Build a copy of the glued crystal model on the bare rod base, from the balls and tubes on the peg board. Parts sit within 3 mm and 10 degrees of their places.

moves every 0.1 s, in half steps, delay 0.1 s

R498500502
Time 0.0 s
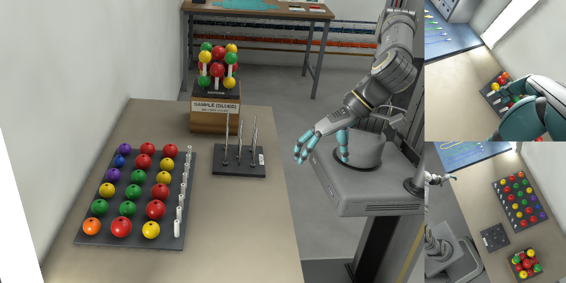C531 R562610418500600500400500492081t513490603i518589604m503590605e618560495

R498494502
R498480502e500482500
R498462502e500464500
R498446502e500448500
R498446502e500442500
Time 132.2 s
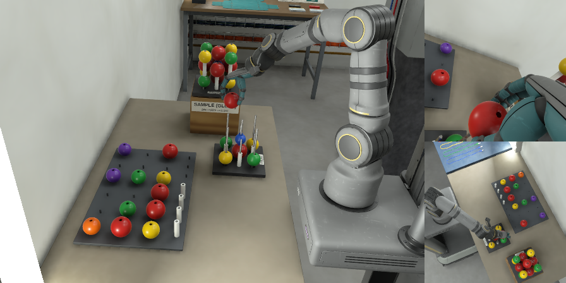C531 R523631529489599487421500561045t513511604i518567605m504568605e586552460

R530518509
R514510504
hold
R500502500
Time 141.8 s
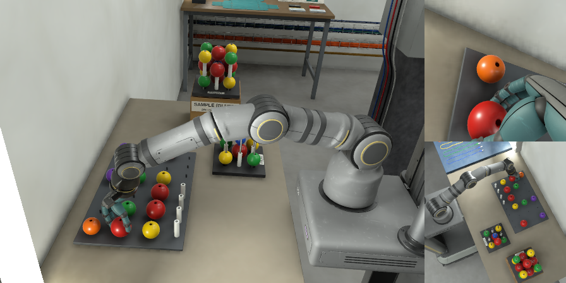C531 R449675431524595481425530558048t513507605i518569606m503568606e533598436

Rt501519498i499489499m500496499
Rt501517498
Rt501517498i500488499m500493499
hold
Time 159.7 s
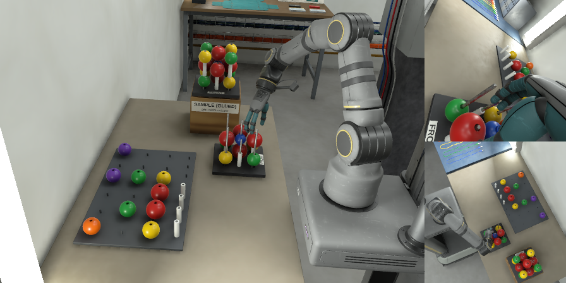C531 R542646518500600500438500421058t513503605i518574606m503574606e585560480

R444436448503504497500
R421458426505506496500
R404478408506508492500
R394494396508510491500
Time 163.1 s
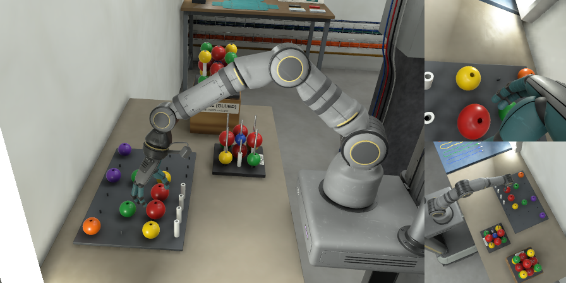C531 R469663448524595518424530443061t513503605i517576606m503576606e545574457

R500550500
R500558500
R500554500t500502500i500498500m500498500
R500544500t500504500i500496500m500495500
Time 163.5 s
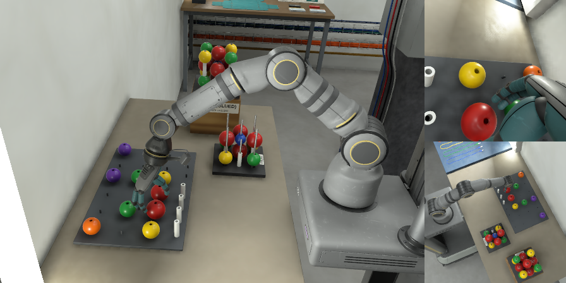C531 R469669448524595518424531443061t513503605i517576606m503576606e543577457

R500530500
R500518500t500499500i500501500m500500499
Rt500505500i500497500m500499499
Rt500501500i500499500
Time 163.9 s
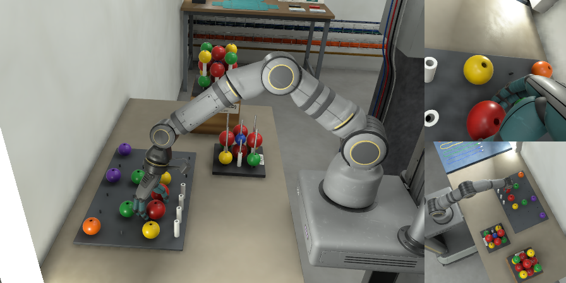C531 R469675448524595518424531443054t513506605i517573606m503572606e542580458

Rt500502500
Rt500507500i500496500m500496500
Rt501514499i500492500m500494500
Rt501516498i500490499m500493499
Rt501516498i500489499m500492499
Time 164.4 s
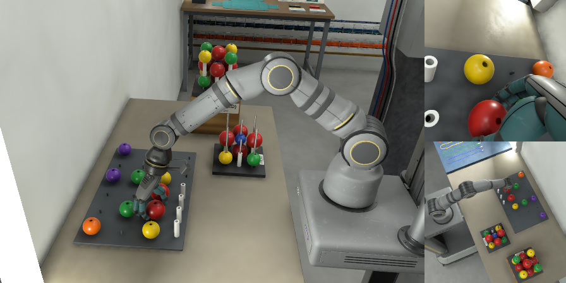C531 R469675448524595518424530443046t513511605i517569606m503569605e541580458

Rm500491499
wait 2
R501490502
R501480502
R501462502
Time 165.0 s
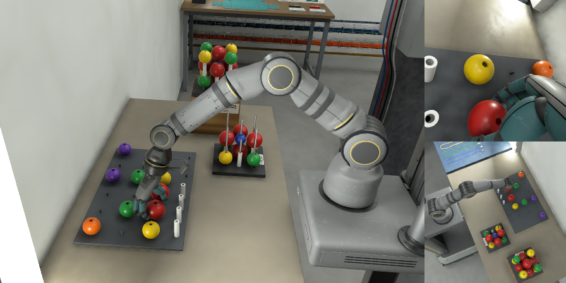C531 R469675448524595518424530443045t513511605i518568606m503568605e541580458

R498446501t500516497
R501424502502500499500
R505408506
R524398519506504498500
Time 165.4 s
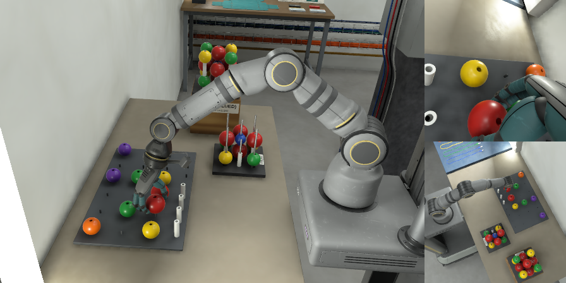C531 R469668448524595518424530443045t513511605i518568606m503568605e544577457

R545398538509506498500
R567400559513510497500
R584404573513512497500
R594410586510514497500
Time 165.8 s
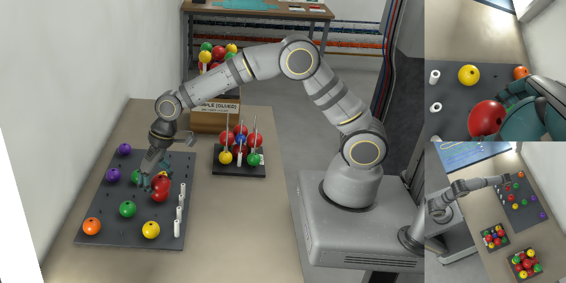C531 R474654452525594521423533446045t513511604i518568606m503568605e551568456

R603418594506516498500
R605426600500516500500
R609434604494514499500
R610444609490514500500
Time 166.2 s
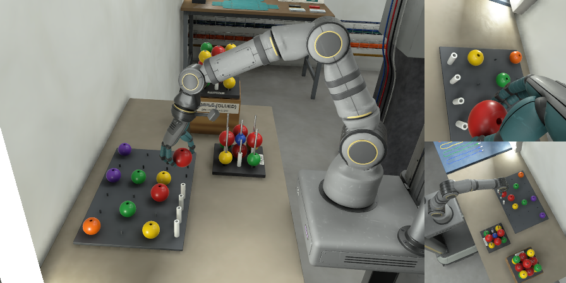C531 R488641465527593523419535453045t513511604i518568606m503568605e566558456

R613452612487512500500
R613462615488510502500
R612470617
R612482617
